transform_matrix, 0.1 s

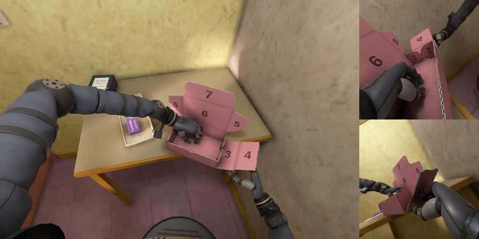R 372 -184 815, 44 89 -12, 80 -32 52, 9, tips 15 34 124, 21 57 125, 4 60 125, -12 60 122, -27 63 110. L 487 -28 819, -8 -23 -97, 0 97 -23, 11, tips 16 -35 123, 21 -61 125, 4 -60 125, -13 -62 122, -28 -63 109. Base. Head 3 52. Camera 122 3 1442, 61 4 -79, 6 -100 0
right matrix: -0.421 0.795 0.436 0.372 0.322 -0.318 0.892 -0.184 0.848 0.516 -0.122 0.815; gripper: 0.009; thumb: 0.015 0.034 0.124; index: 0.021 0.057 0.125; middle: 0.004 0.060 0.125; ring: -0.012 0.060 0.122; little: -0.027 0.063 0.110
left matrix: -0.996 -0.002 -0.084 0.487 0.018 0.973 -0.230 -0.028 0.082 -0.231 -0.969 0.819; gripper: 0.011; thumb: 0.016 -0.035 0.123; index: 0.021 -0.061 0.125; middle: 0.004 -0.060 0.125; ring: -0.013 -0.062 0.122; little: -0.028 -0.063 0.109
base: 0.000 0.000 0.000
head: 0.061 0.916

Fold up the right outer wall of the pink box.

right matrix: -0.503 0.757 0.417 0.377 0.393 -0.230 0.890 -0.182 0.770 0.612 -0.182 0.835; gripper: 0.018; thumb: 0.015 0.031 0.124; index: 0.021 0.066 0.126; middle: 0.004 0.063 0.125; ring: -0.012 0.063 0.122; little: -0.027 0.065 0.110
left matrix: -0.996 -0.004 -0.085 0.486 0.016 0.974 -0.228 -0.023 0.083 -0.228 -0.970 0.806; gripper: 0.038; thumb: 0.011 -0.008 0.126; index: 0.021 -0.061 0.126; ring: -0.013 -0.061 0.122
